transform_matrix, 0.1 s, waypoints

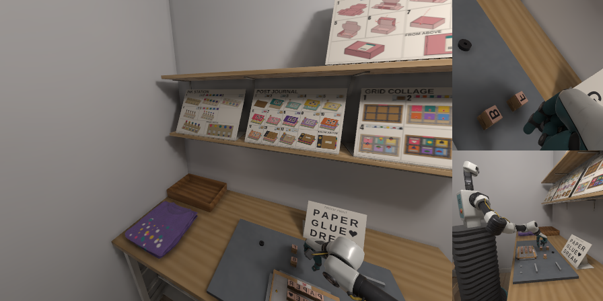R 389 -480 91, -2 0 -100, 97 -23 -2, 23, tips 15 20 124, 15 73 126, 6 44 74, -10 40 67, -22 39 59. Base. Camera 79 -31 757, 90 -24 -37, -26 -96 0
matrix: 0.225 0.974 -0.018 0.389 0.974 -0.225 0.001 -0.480 -0.003 -0.017 -1.000 0.091; gripper: 0.023; thumb: 0.015 0.020 0.124; index: 0.015 0.073 0.126; middle: 0.006 0.044 0.074; ring: -0.010 0.040 0.067; little: -0.022 0.039 0.059
base: 0.000 0.000 0.000

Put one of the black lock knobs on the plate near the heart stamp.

matrix: 0.138 0.990 -0.008 0.420 0.990 -0.138 -0.002 -0.519 -0.003 -0.007 -1.000 0.091; gripper: 0.018; thumb: 0.015 0.022 0.124; index: 0.015 0.069 0.125; ring: -0.010 0.040 0.065; little: -0.021 0.039 0.059
